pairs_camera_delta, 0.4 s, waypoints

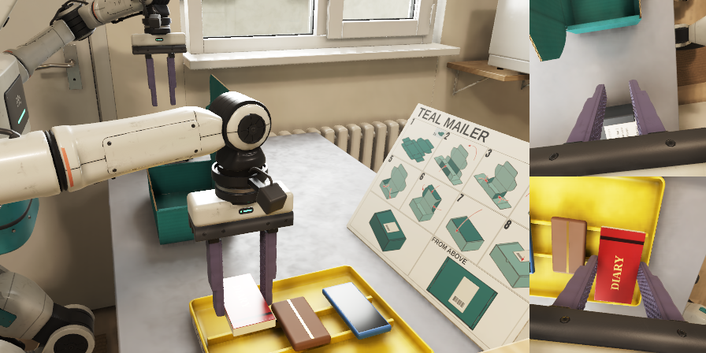R -31 172 650, 0 92 40, -95 13 -30, 57. L -261 -196 1194, 2 95 31, -95 11 -29, 35. Base. Camera 500, 0 -92 -39

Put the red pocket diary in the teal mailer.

R: position x=-37 y=-76 z=+50 rotation rx=-0.2 ry=+0.2 rz=+0.2 grip=-4 | L: position x=+0 y=+0 z=+0 | base forward=+0 left=+0 turn_left=+0.0
